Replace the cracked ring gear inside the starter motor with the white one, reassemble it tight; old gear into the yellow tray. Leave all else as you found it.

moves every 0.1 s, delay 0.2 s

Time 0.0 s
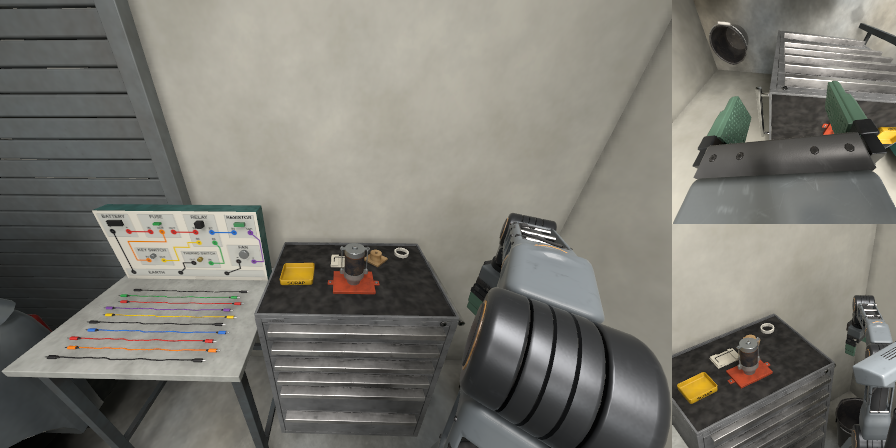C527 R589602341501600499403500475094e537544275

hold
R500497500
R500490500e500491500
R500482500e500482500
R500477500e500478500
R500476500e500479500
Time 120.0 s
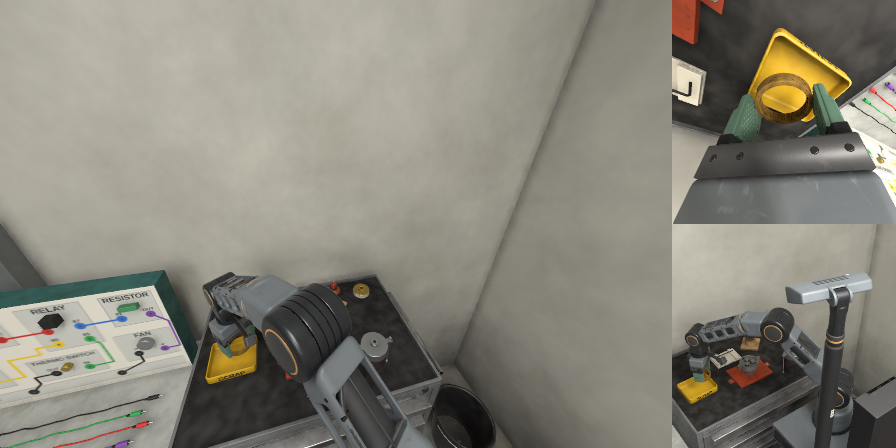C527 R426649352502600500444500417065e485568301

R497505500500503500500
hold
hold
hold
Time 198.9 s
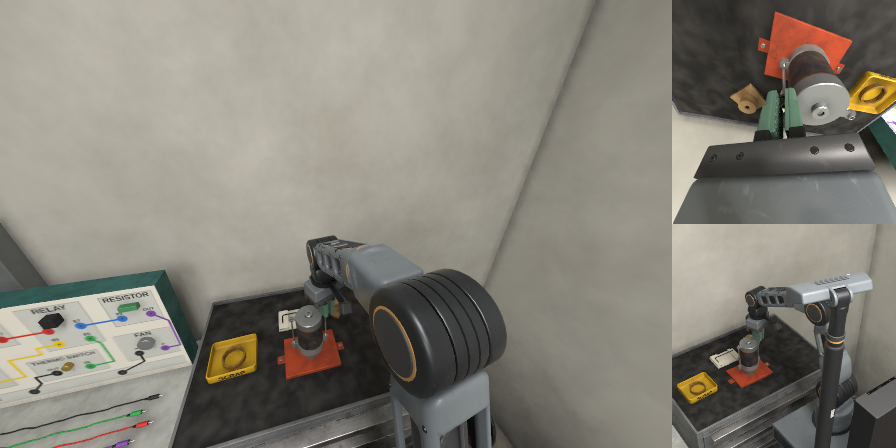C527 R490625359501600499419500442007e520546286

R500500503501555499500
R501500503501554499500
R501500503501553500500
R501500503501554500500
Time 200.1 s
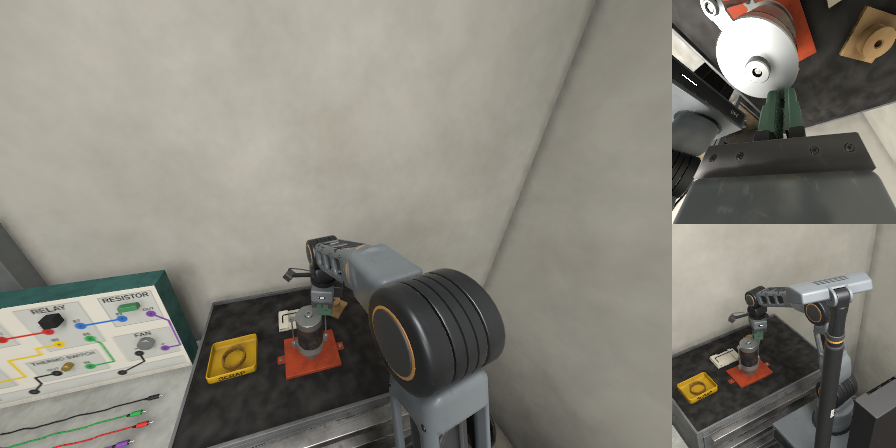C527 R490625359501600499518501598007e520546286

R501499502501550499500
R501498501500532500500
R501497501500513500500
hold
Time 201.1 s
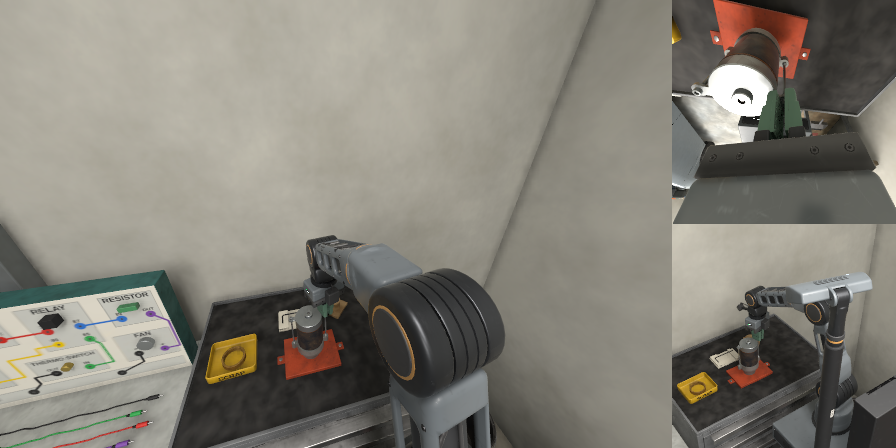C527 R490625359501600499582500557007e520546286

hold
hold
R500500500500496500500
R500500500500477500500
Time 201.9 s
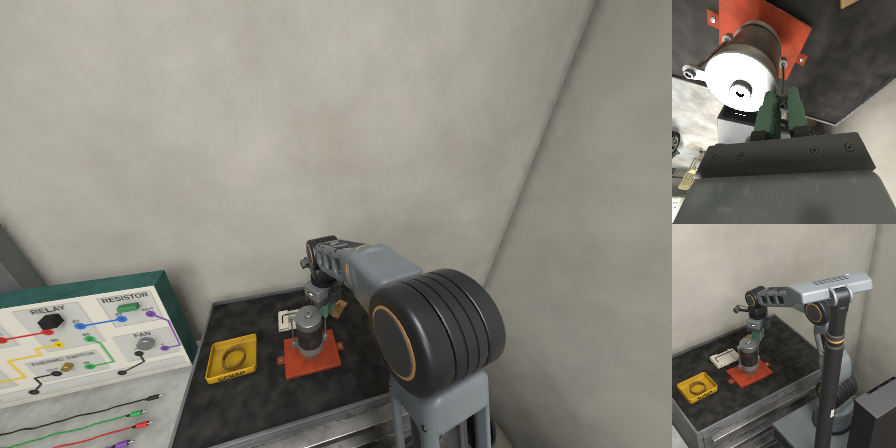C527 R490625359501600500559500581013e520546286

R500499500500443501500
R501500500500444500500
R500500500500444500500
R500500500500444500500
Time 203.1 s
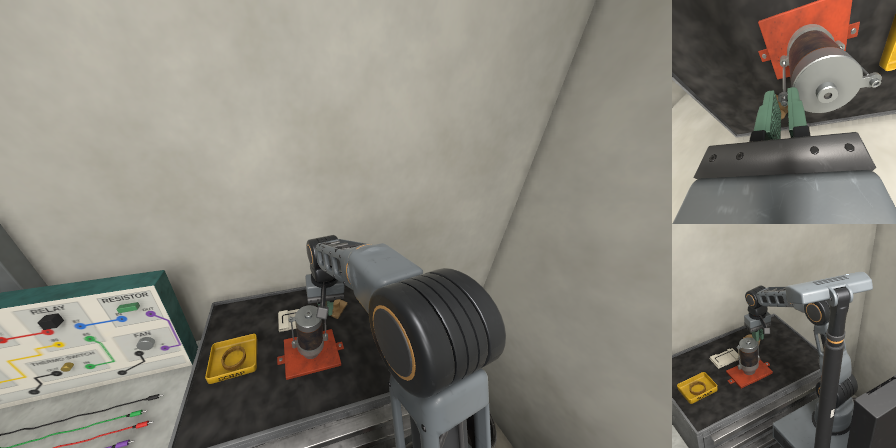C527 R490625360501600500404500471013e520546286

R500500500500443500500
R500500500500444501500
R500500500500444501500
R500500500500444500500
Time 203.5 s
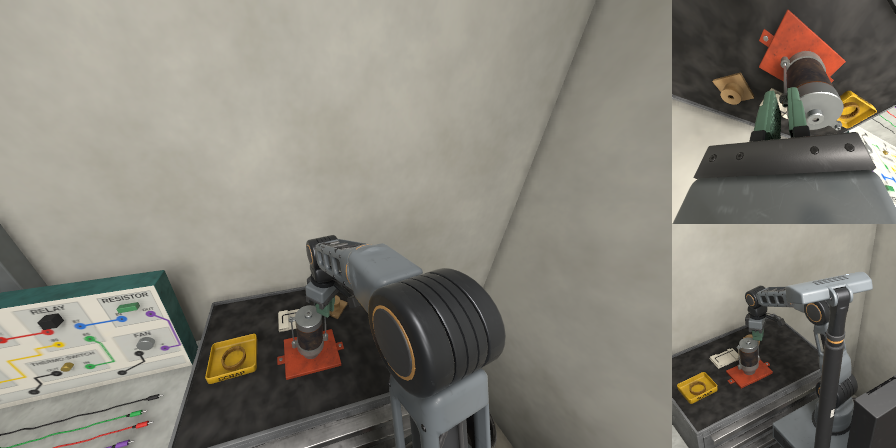C527 R490625359501600499457500410013e520546286

R500500500500444500500
R500500500500444500500
R500500500500444501500
R500500500500443501500
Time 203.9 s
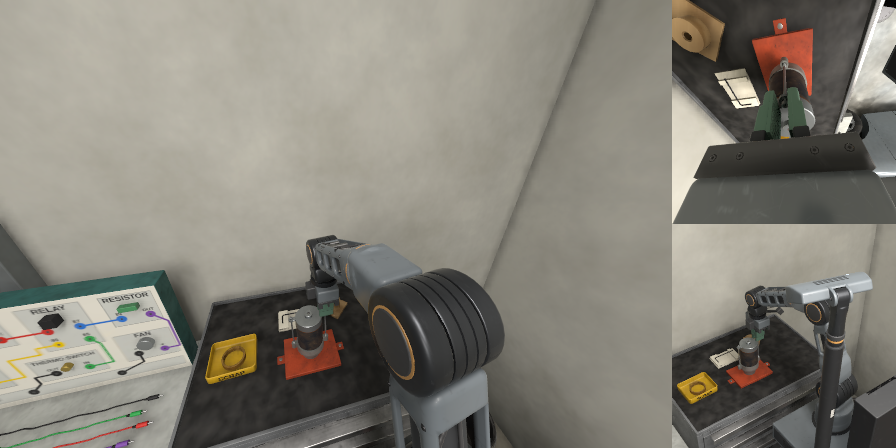C527 R490625359501600499537499407013e520546286

R500500500501444501500
R500500500501444500500
R500499500500447500487
R500500500500465500500
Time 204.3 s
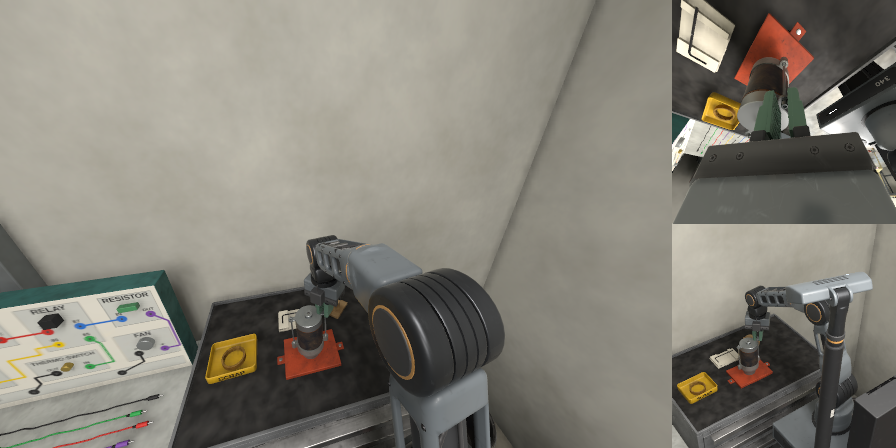C527 R490625359500600500594499465013e520546286

R501500500500486500500
R501500500500498500500
R500500500500506500500
R501500501500525500500
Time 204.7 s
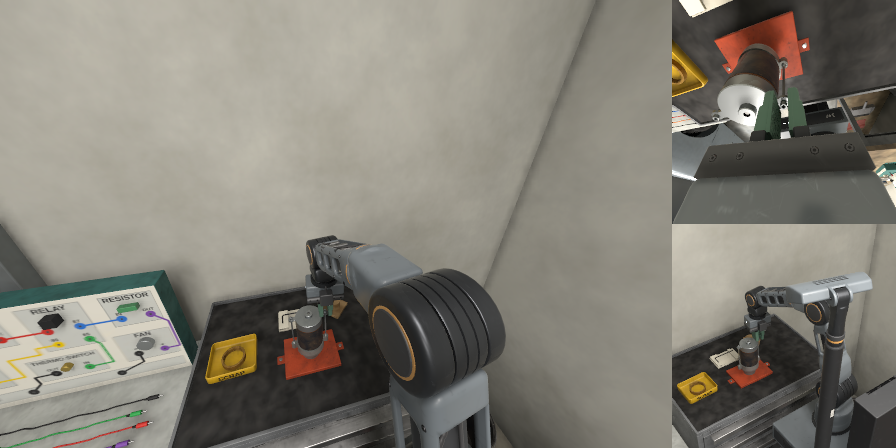C527 R490625359501600500599499517012e520546286

R501500501500545500500
R501500501500554500500
R501500501500557499500
R501500501500557499500
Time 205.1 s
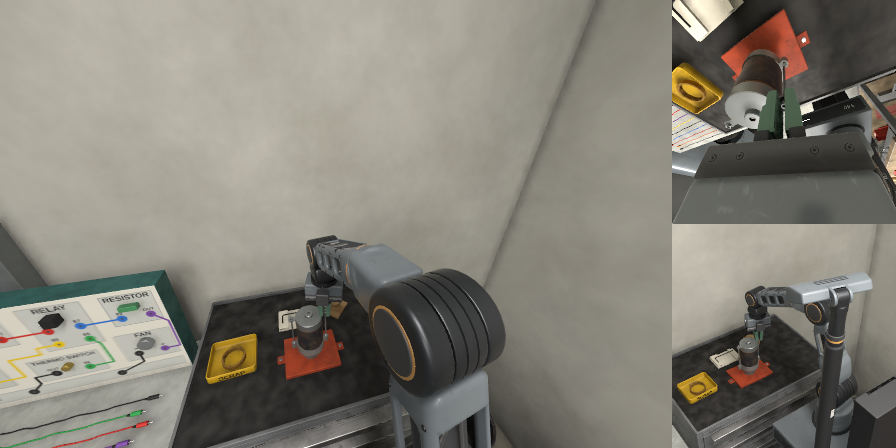C527 R490625360500600500599499483007e520546286

R501500501500557500500
R500500501500557500500
R500500501500556499500
R500500501500556499500
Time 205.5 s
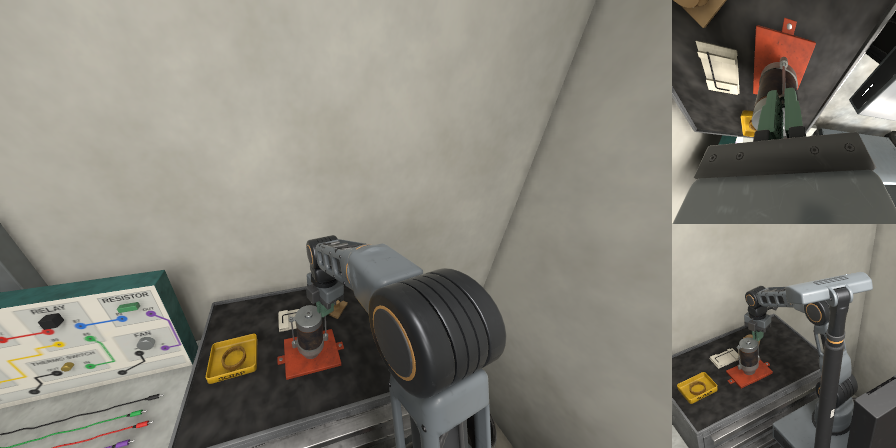C527 R490625359500600500554499416007e520546286

R500500502500557500500
R500500502500557500500
R500500502500556500500
R500500502500557499500
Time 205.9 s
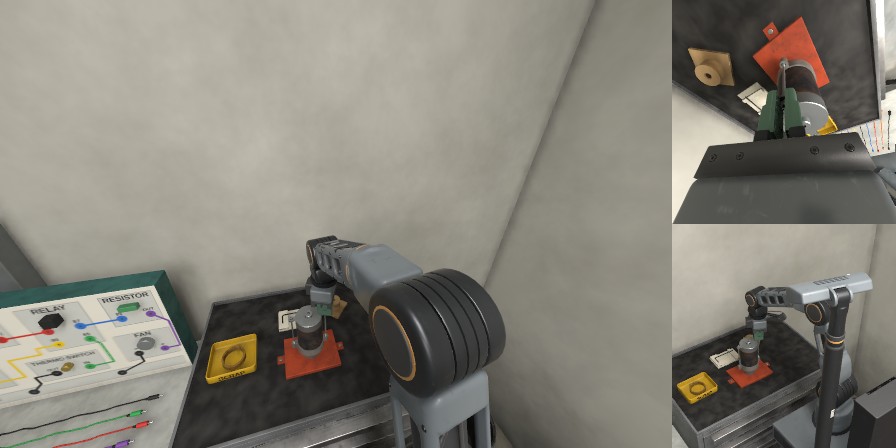C527 R490625359501600499474499403007e520546286

R500500502501557499500
R500500503501557499500
R500500503501556500500
R501500503501557500500
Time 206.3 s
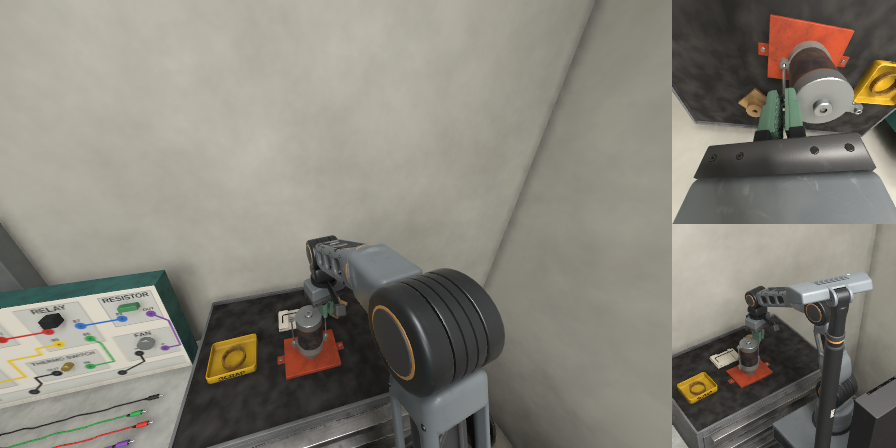C527 R490625359501600499411501454007e520546286

R501500503501557500500
R501500503500557500500
R501500503500557499500
R502500503501557499500
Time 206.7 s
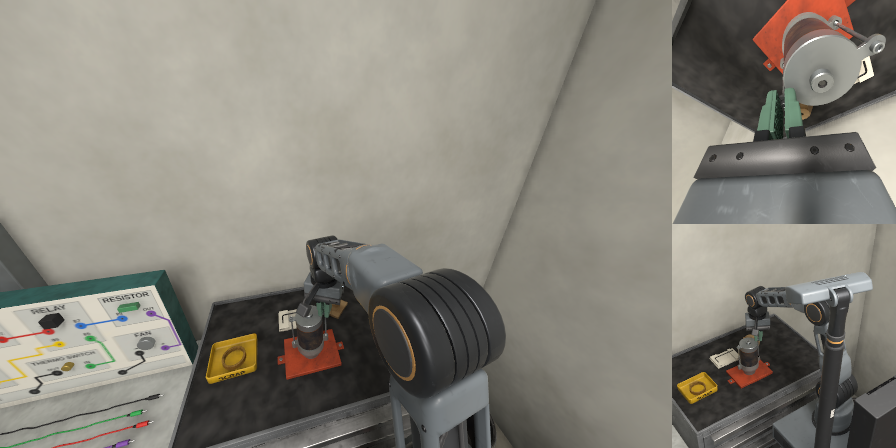C527 R490625359501600499406501534007e520546286

R502500503501556499500
R502500502501556499500
R502500502500557499500
R502500502500557499500
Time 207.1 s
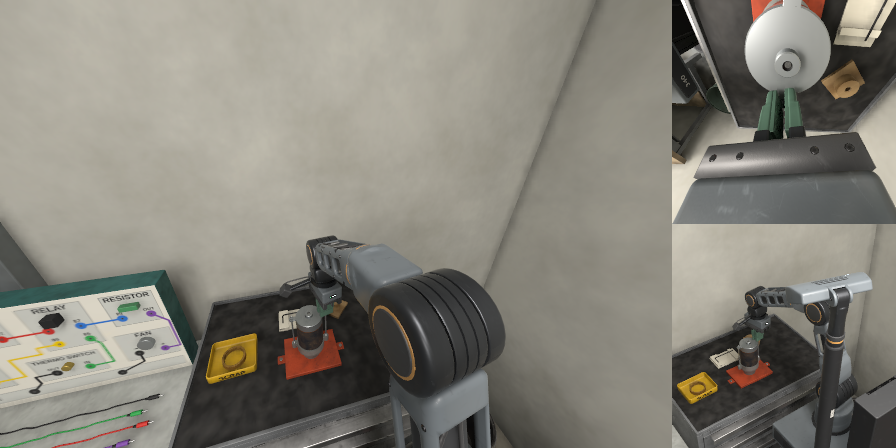C527 R490625359501600499461501592007e520546286

R502500502501557499500
R502500502501557499500
R502500502500553499510
R501500501500535500506
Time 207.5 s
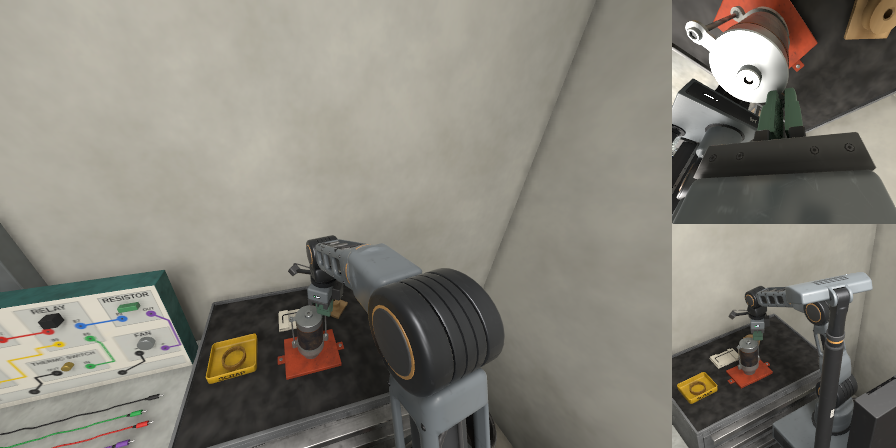C527 R490625359501600499542500591007e520546286

R501500501501515500500
hold
R501500501500501499500
hold
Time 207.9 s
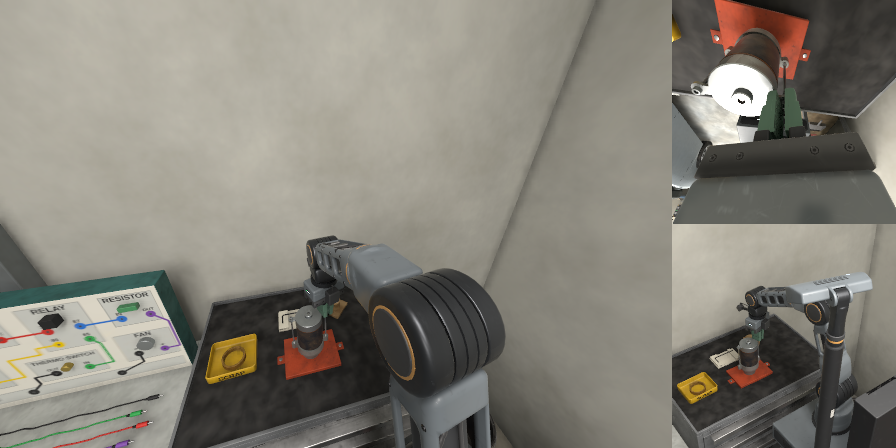C527 R490625359500600500582500558009e520546286

hold
hold
hold
R500500500500477501500
R500500500500454501500
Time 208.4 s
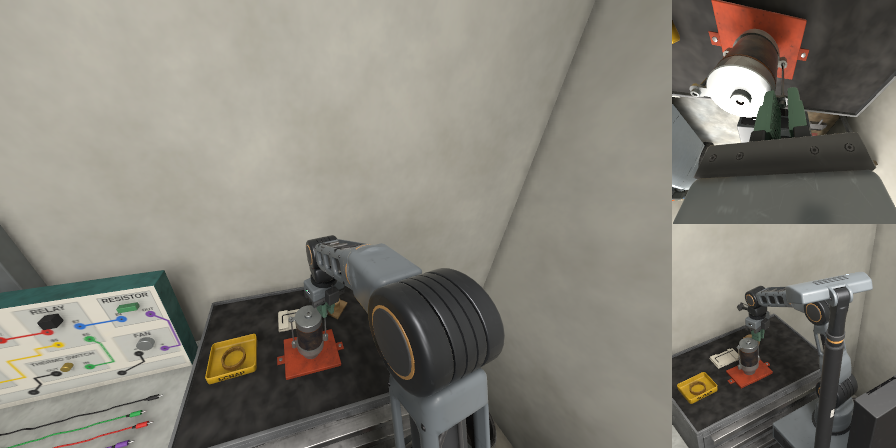C527 R490625360501600500582499557013e520546286

R501500500500445500500
R500500500500444500500
R500500500500444500500
R500500500500444501500
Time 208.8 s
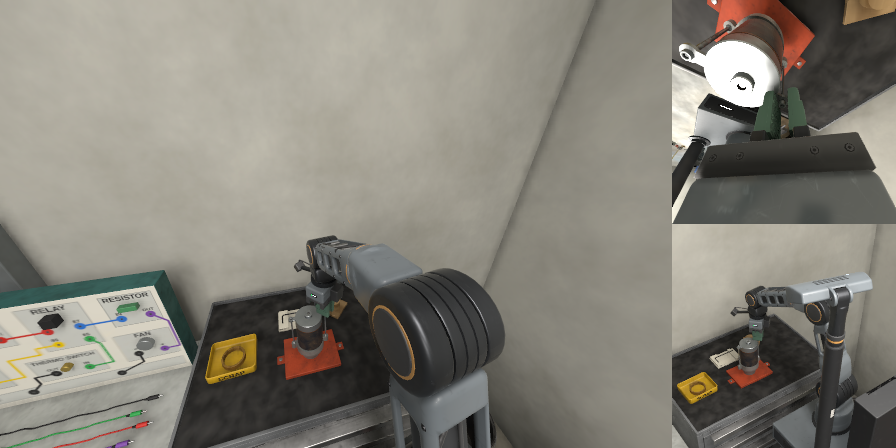C527 R490625360501600500541500591013e520546286

R500500500500444501500
R500500500500444500500
R500499500500444500500
R500499500500444500500
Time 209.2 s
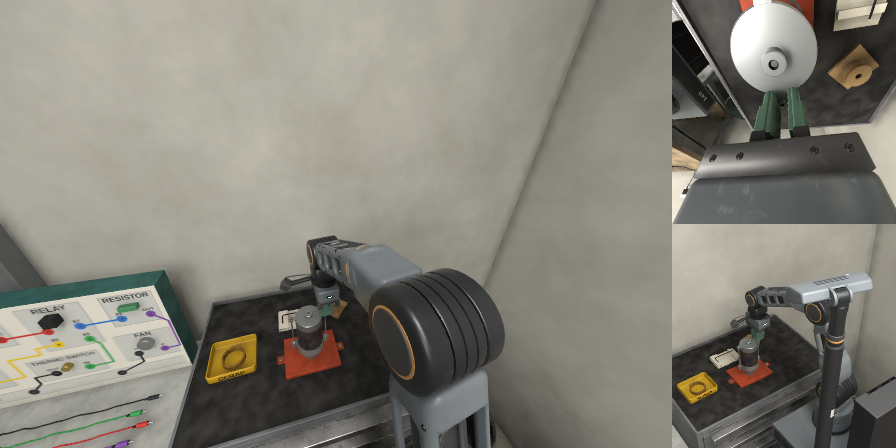C527 R490625360500600499461501592013e520546286

R500500500500444501500
R500500500500444501500
R500500500500443500500
R501500500500444500500
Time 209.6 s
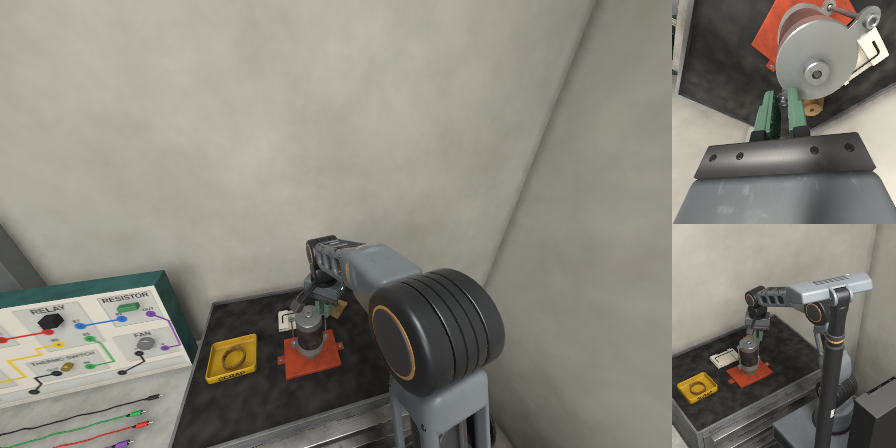C527 R490625360501600499406501533013e520546286

R500500500500444500500
R500500500500444500500
R500500500500444501500
R500500500500445501500
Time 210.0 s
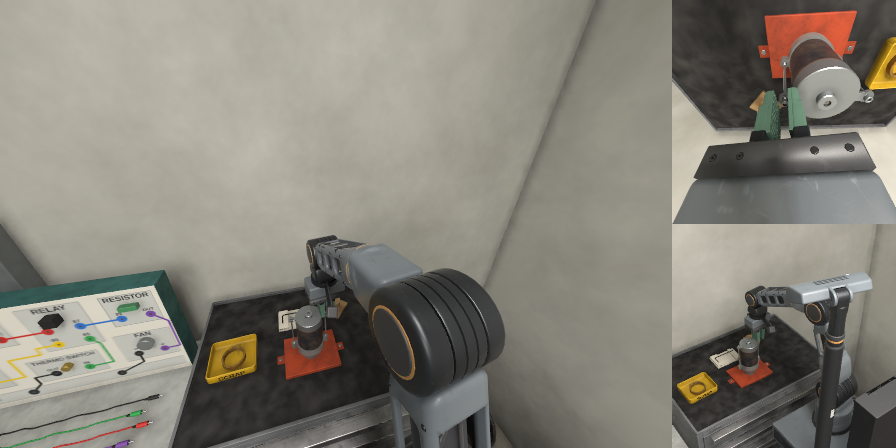C527 R490625359501600499412501452013e520546286

R500500500500444500500
R500500500500443500500
R500500500500443500500
R500500500500444501500
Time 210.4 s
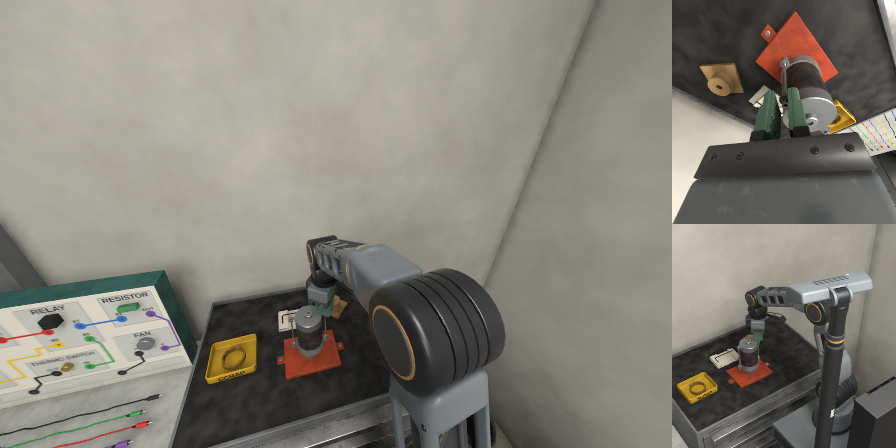C527 R490625359501600499476500403013e520546286

R500500500500444501500
R500500500500444500500
R500500500501444500500
R500500500500443501500
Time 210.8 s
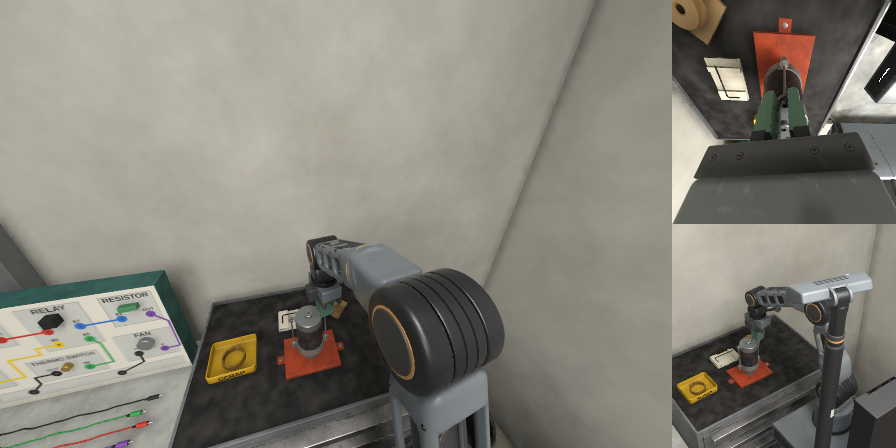C527 R490625359501600499556499417013e520546286

R501500500500444501500
R501500501500447500487
R500500500500465500500
R499500500500485500500
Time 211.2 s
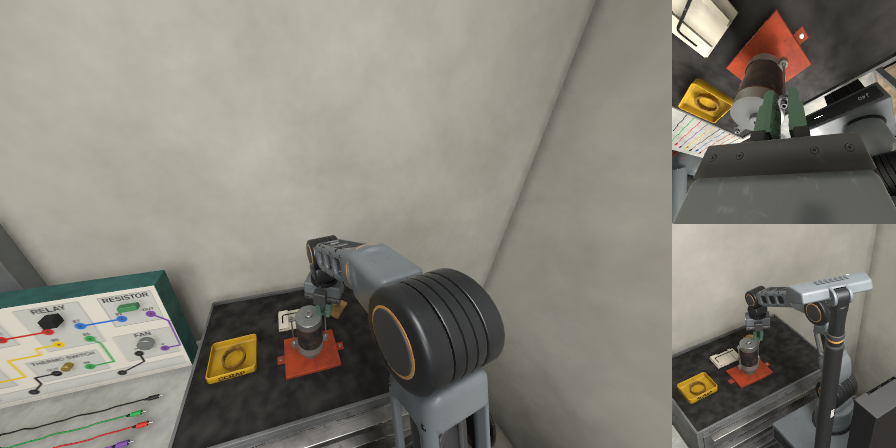C527 R490625359501600499599499485013e520546286

R500500500500498500500
R500500500500506500500
R501500500500525500500
R501500500500545500500
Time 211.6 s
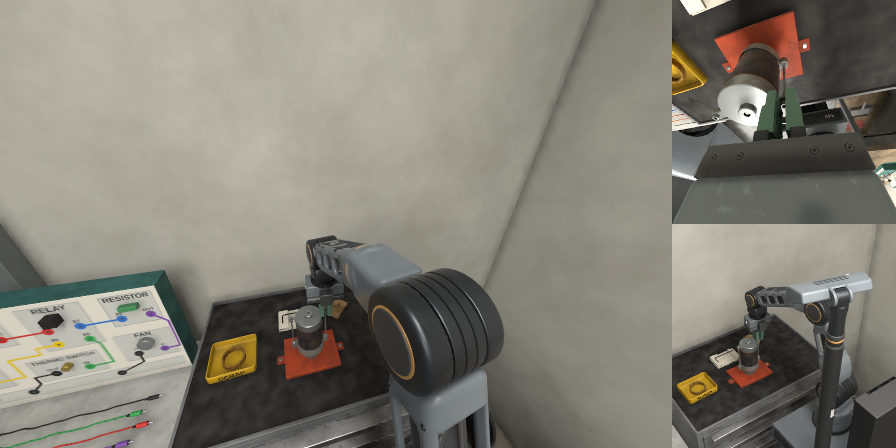C527 R490625360501600499599499517008e520546286

R501500500500554500500
R500500500500556499500
R500500500500556499500
R500500500500556500500
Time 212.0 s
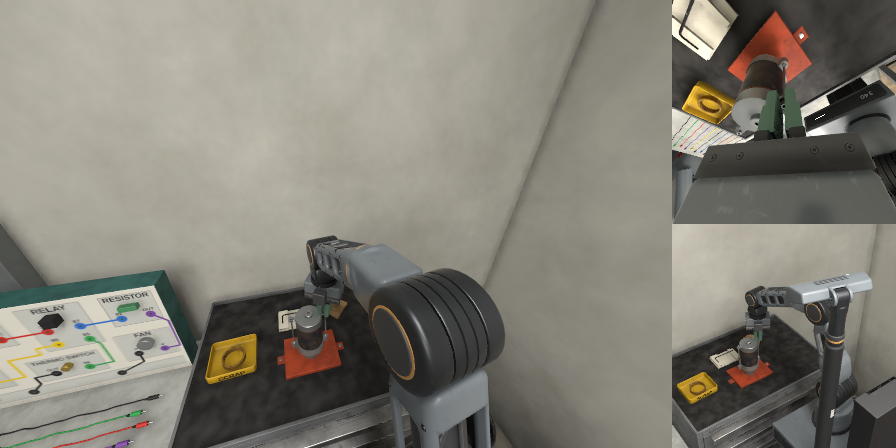C527 R490625360500600500593499463007e520546286

R500500501500556500500
R499500501500556500500
R499500501500556500500
R499500502500556500500
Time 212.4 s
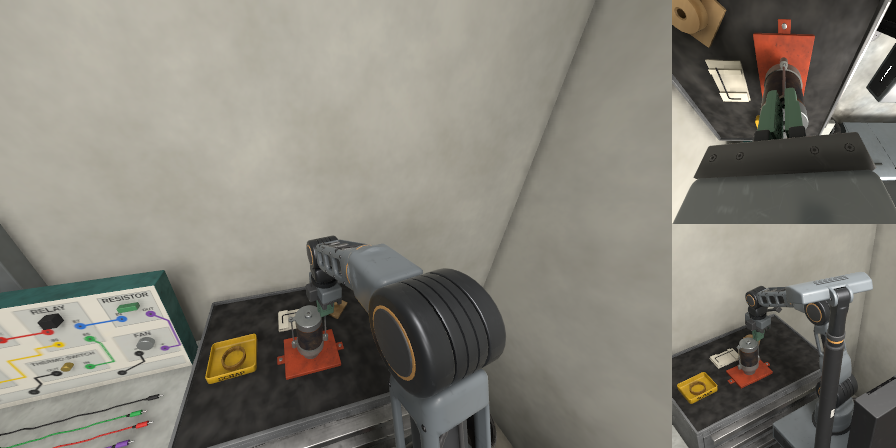C527 R490625359501600499535499406007e520546286

R499500502500556499500
R499500502500556499500
R499500503501557500500
R499500503501557500500
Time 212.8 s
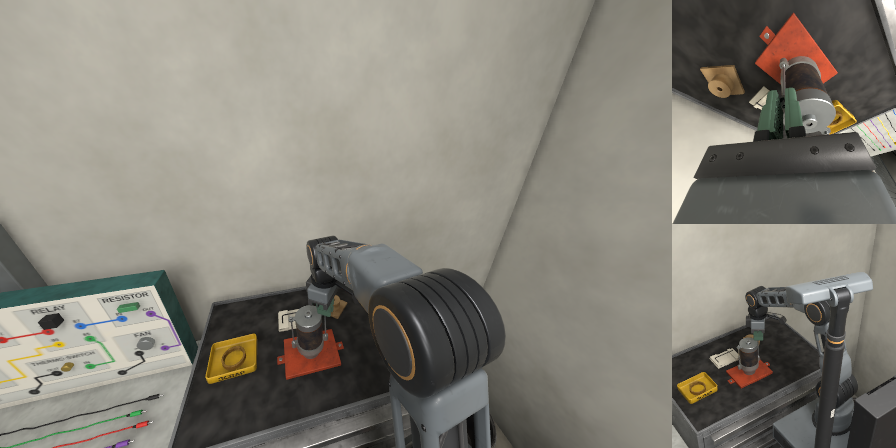C527 R490625359501600499455500411007e520546286

R500500503501555500500
R500500503501556500500
R500500503501556500500
R501500503500556500500
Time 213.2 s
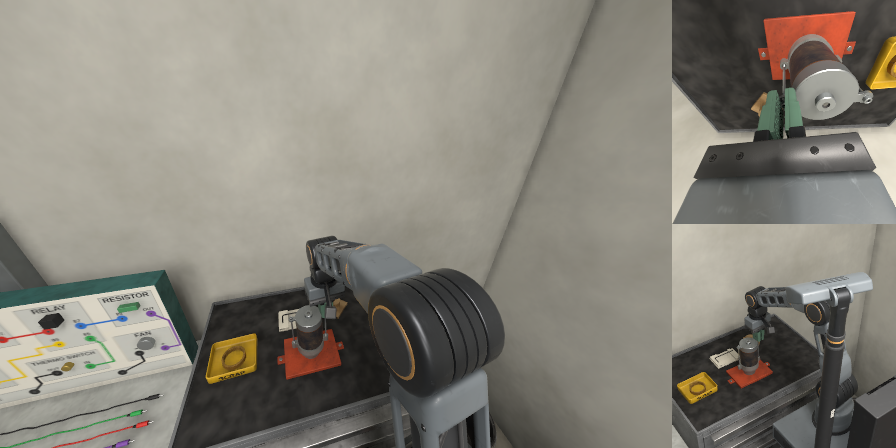C527 R490625359501600499404501473007e520546286

R501500503500557499500
R502500503501556499500
R502500503501555499500
R502500503501556499500
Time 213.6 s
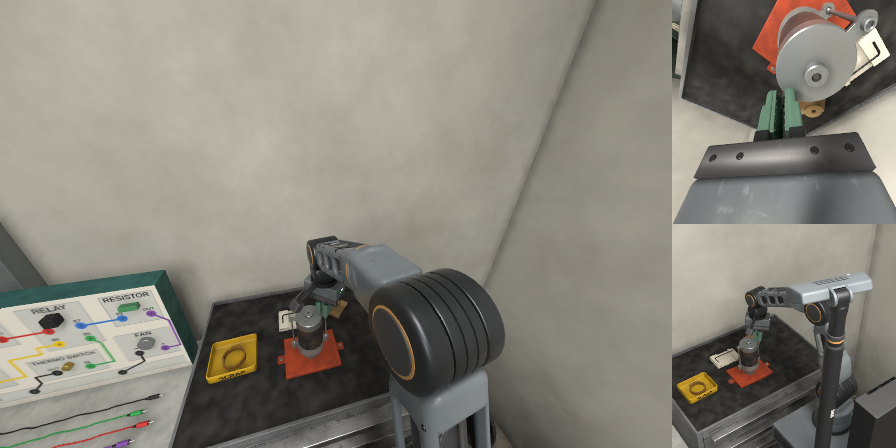C527 R490625359501600499416501554007e520546286

R502500503500556499500
R502500502500555499500
R502500502501556499500
R502500502501557499500
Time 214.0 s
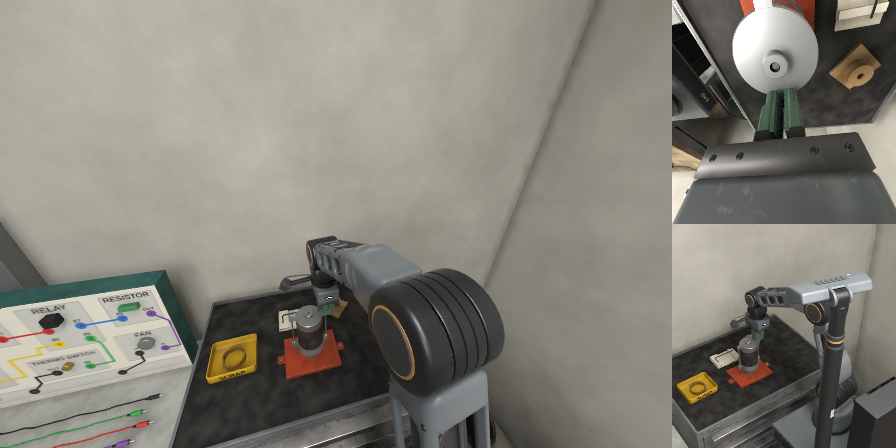C527 R490625359501600499482501598007e520546286

R502500502500556499500
R502500502500552499510
R502500501500534499506
R501500501501514500500
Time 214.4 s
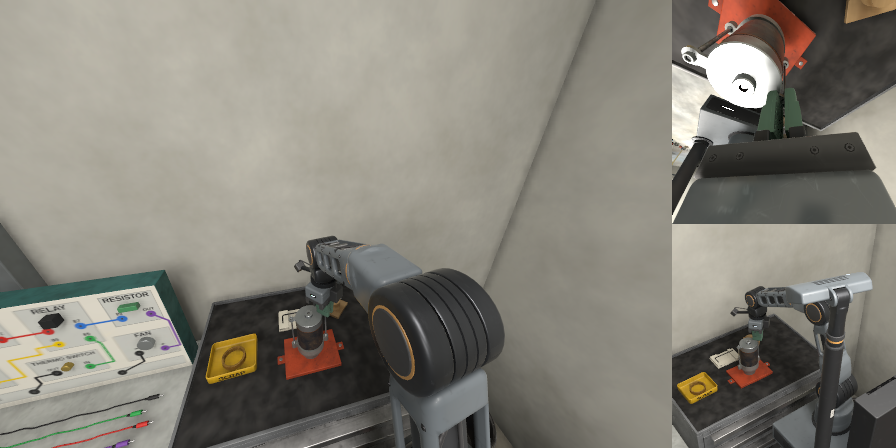C527 R490625359500600499561500579007e520546286

hold
hold
hold
hold
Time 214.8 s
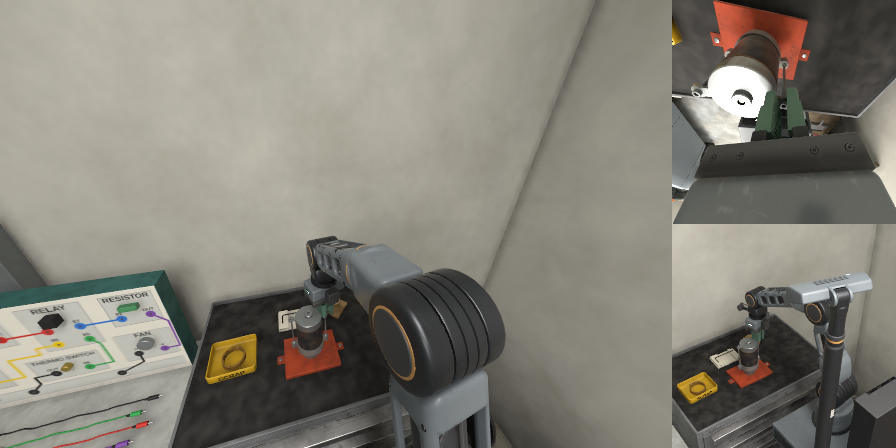C527 R490625360500600500582500557013e520546286

hold
hold
R500500500500477500500
R501499500500454500500
R501500500500445500500
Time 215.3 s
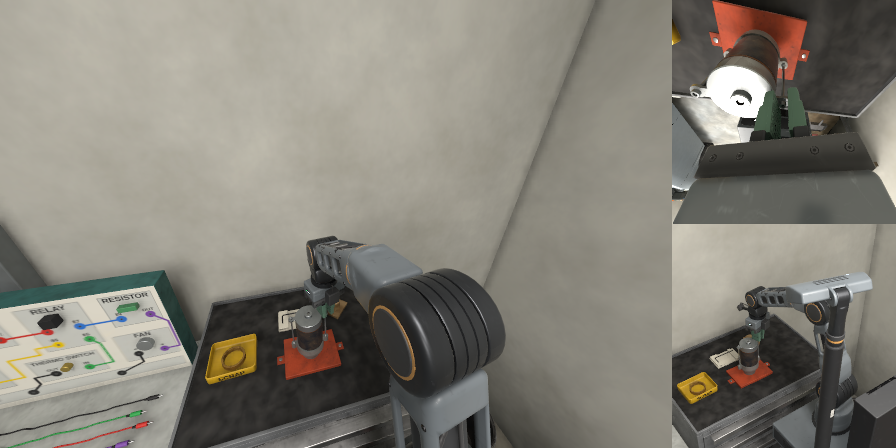C527 R490625360500600500580500560013e520546286

R500500500500445500500
R500500500500443500500
R500500500500443500500
R500500500500444500500
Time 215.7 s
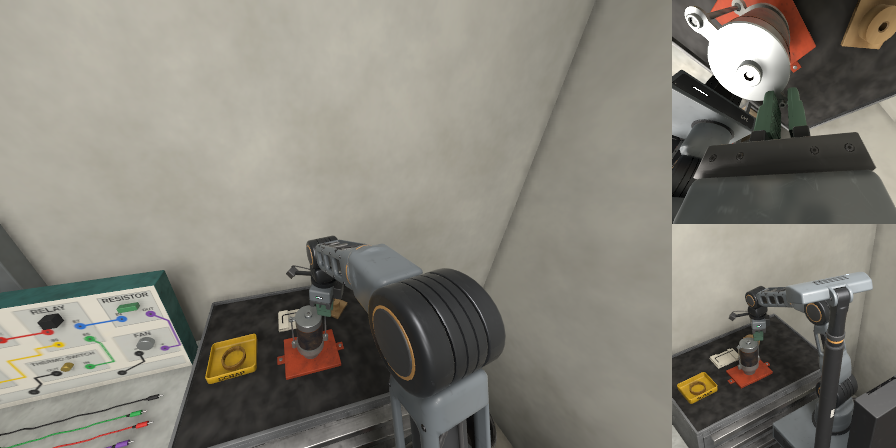C527 R490625360501600500512500599013e520546286

R500500500500444501500
R500500500500444501500
R500500500500444500500
R500500500500444500500
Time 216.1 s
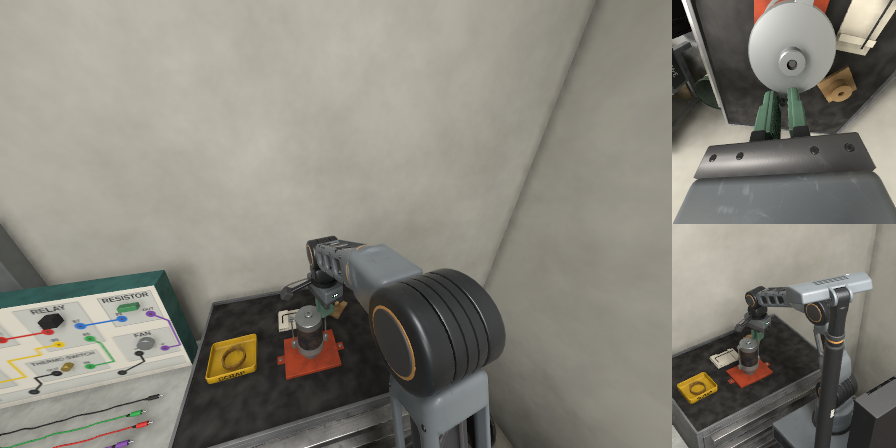C527 R490625360500600500434500575013e520546286

R500500500500443500500
R500500500500444500500
R500500500500444500500
R500500500500444500500
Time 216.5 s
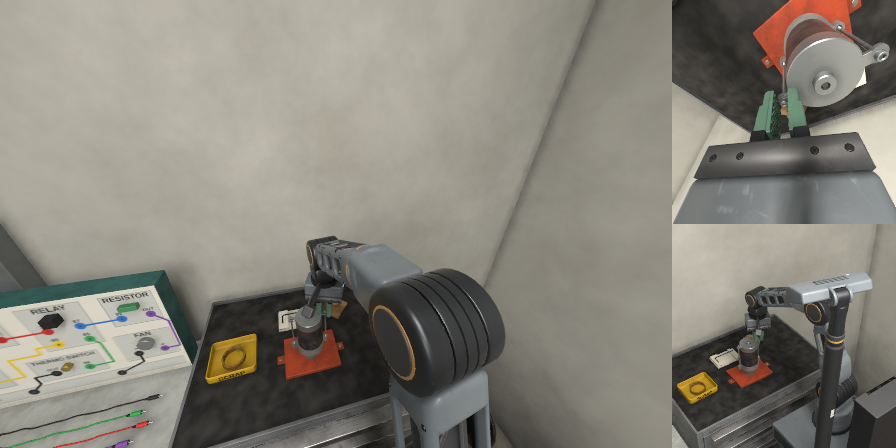C527 R490625359501600500400501502013e520546286

R500500500500443500500
R500500500500444500500
R500500500500444501500
R500500500500444501500
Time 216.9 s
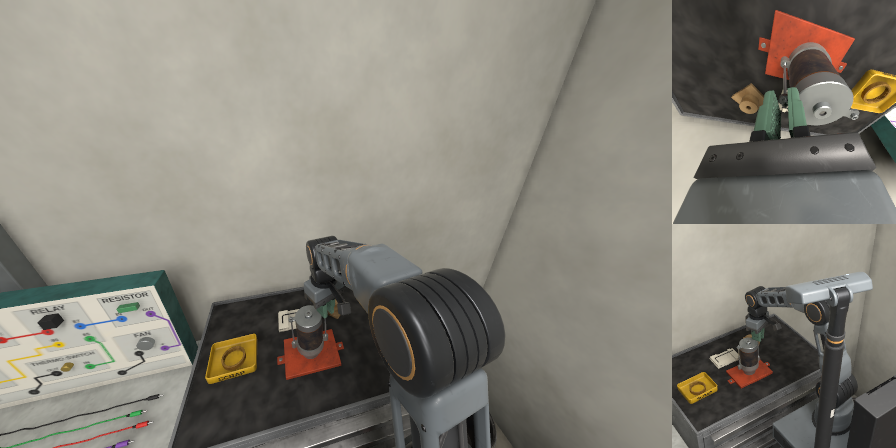C527 R490625359501600500431501428013e520546286

R500499500500444500500
R500499500500444500500
R500500500500443500500
R501500500500443500500
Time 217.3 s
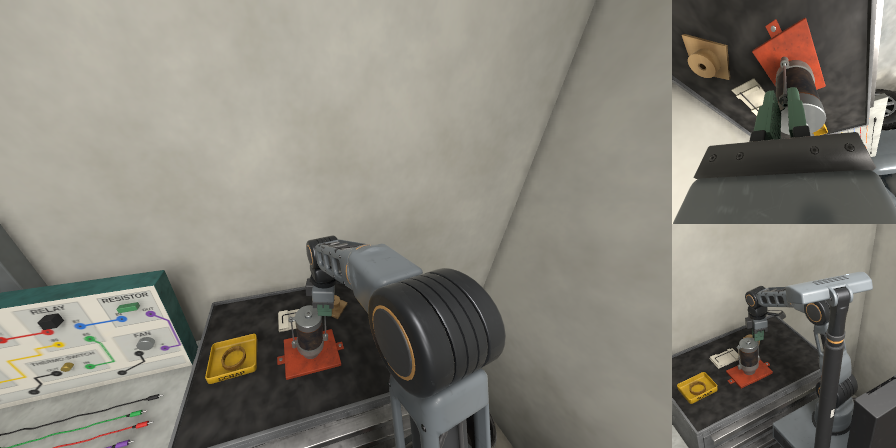C527 R490625359501600500507500400013e520546286

R500500500500444500500
R500500500500444501500
R500500501500443501500
R500500501500444500500
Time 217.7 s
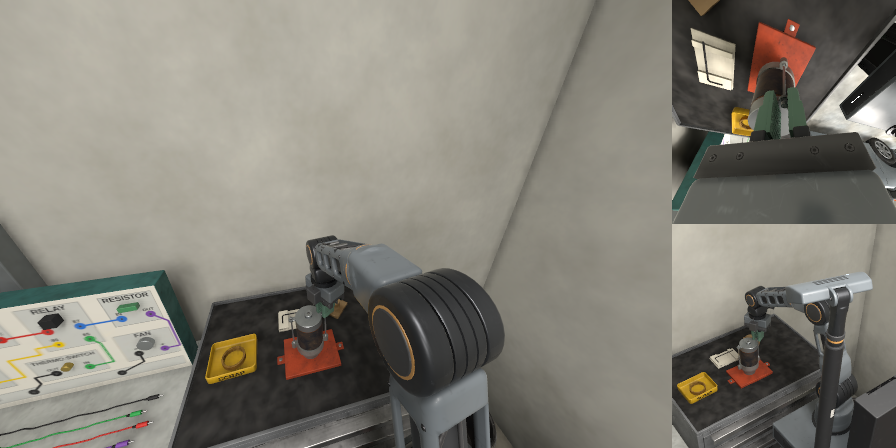C527 R490625359501600499579499438013e520546286

R500500500500448500487
R500500500500466501500
R500500500500485501500
R500500500500497500500
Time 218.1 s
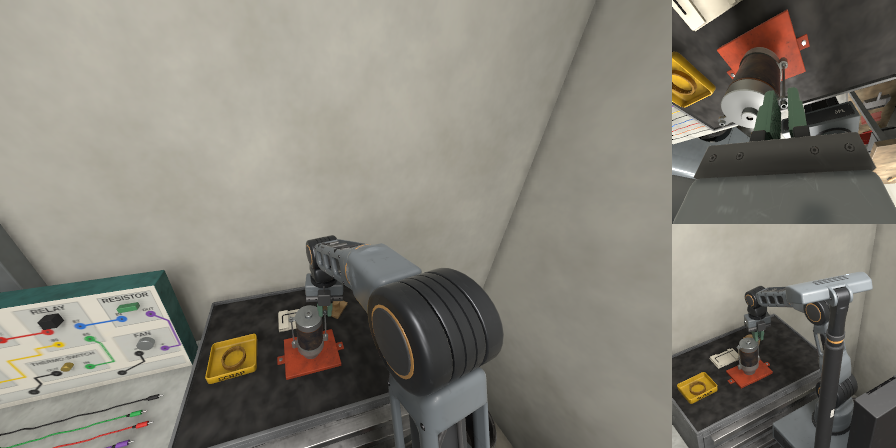C527 R490625360501600499599499511013e520546286

R501500500500505500500
R501500500500525500500
R501500500500545499500
R501500500500555499500
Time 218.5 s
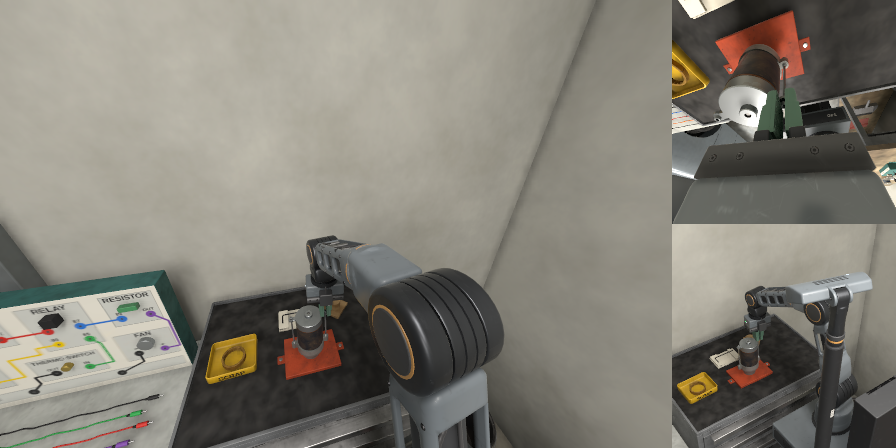C527 R490625360500600499599500510007e520546286

R500500500500556499500
R500500500500556500500
R500500500500555500500
R500500500500555500500
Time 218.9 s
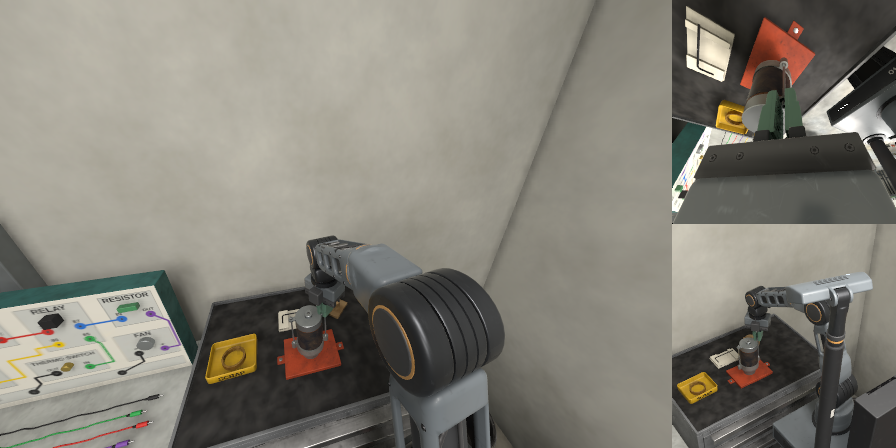C527 R490625360501600500577499436007e520546286

R499500501500556499500
R499500501500556499500
R499500501500556500500
R499500502500556500500
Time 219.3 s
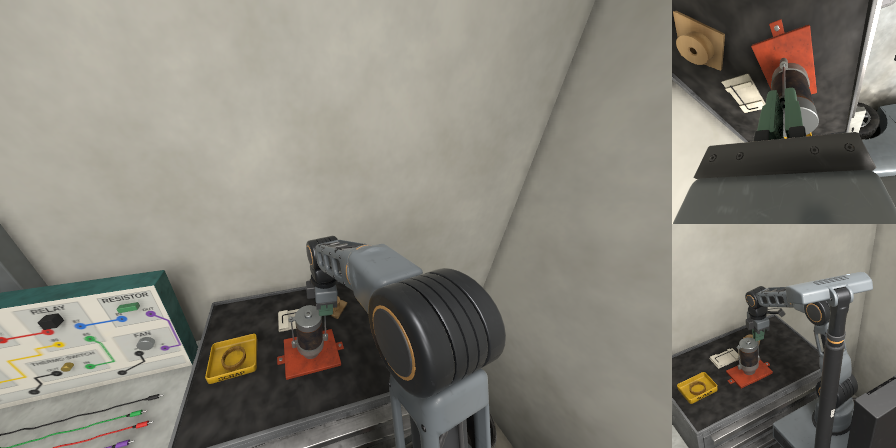C527 R490625359501600499504499400007e520546286

R499500502500556500500
R499500503501556500500
R499500503501555500500
R500500503501556500500
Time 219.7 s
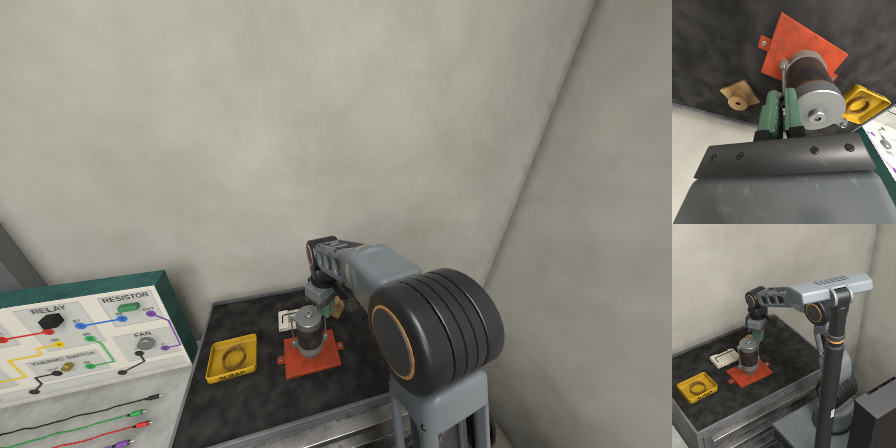C527 R490625359501600499429500429007e520546286

R500500503501556500500
R500500503501556499500
R501500504501555499500
R501500504501556500500
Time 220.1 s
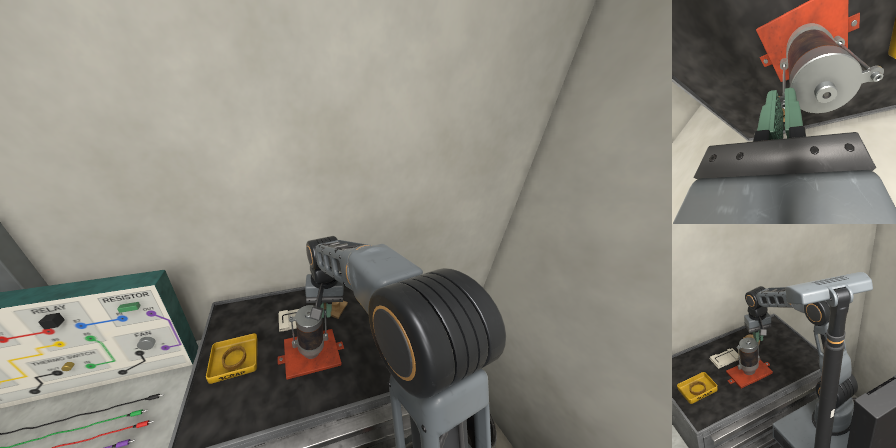C527 R490625359501600499400501504007e520546286

R502500504501557500500
R502500503501557500500
R502500503500556499500
R503500503500556499500
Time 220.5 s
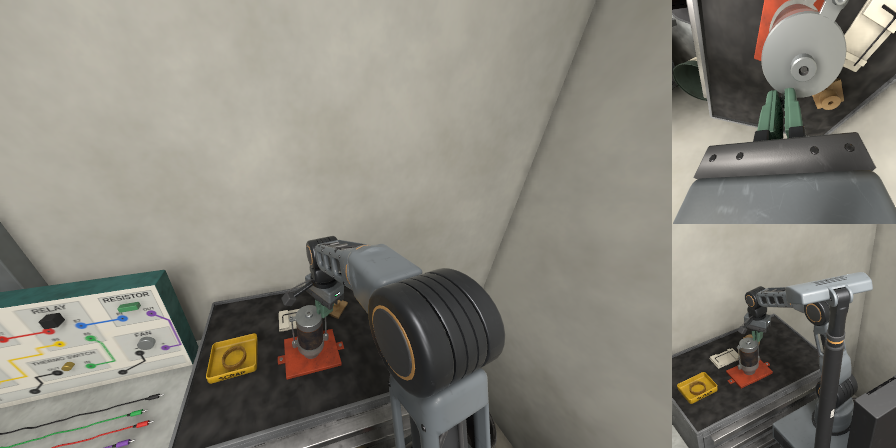C527 R490625359500600499436501577007e520546286

R503500503500556499500
R503500502501556499500
R503500502501556499500
R503500502500556499500
